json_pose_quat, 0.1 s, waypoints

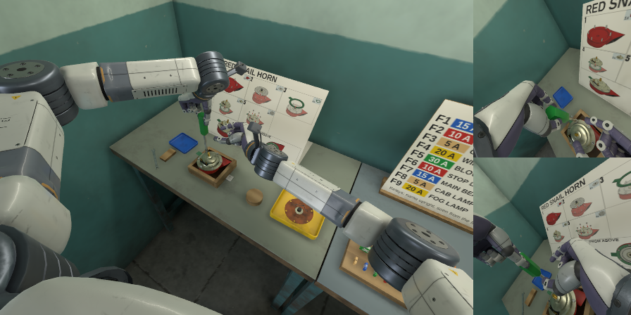R 594 298 164, -4 95 -31, 100 4 0, 23, tips 15 21 124, 16 73 126, 7 44 74, -10 40 66, -22 39 59. L 593 363 207, 0 0 -100, -45 -89 0, 14, tips 15 -24 124, 16 -60 126, 7 -45 62, -10 -42 56, -22 -42 51. Base. Head 24 48. Camera 122 32 646, 61 27 -74, 41 -91 0
{"right": {"position": [0.594, 0.298, 0.164], "rotation": [0.425, -0.560, -0.584, -0.406], "gripper": 0.023, "thumb": [0.015, 0.021, 0.124], "index": [0.016, 0.073, 0.126], "middle": [0.007, 0.044, 0.074], "ring": [-0.010, 0.040, 0.066], "little": [-0.022, 0.039, 0.059]}, "left": {"position": [0.593, 0.363, 0.207], "rotation": [0.001, -0.972, 0.233, 0.000], "gripper": 0.014, "thumb": [0.015, -0.024, 0.124], "index": [0.016, -0.060, 0.126], "middle": [0.007, -0.045, 0.062], "ring": [-0.010, -0.042, 0.056], "little": [-0.022, -0.042, 0.051]}, "base": [0.000, 0.000, 0.000], "head": [0.420, 0.838]}

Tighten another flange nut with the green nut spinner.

{"right": {"rotation": [0.426, -0.558, -0.585, -0.405], "ring": [-0.010, 0.041, 0.065], "little": [-0.021, 0.039, 0.059]}, "left": {"position": [0.592, 0.363, 0.207], "rotation": [0.002, -0.973, 0.231, 0.000], "gripper": 0.001, "thumb": [0.016, -0.038, 0.122], "index": [0.018, -0.046, 0.121], "ring": [-0.009, -0.041, 0.057], "little": [-0.021, -0.042, 0.051]}, "head": [0.418, 0.837]}
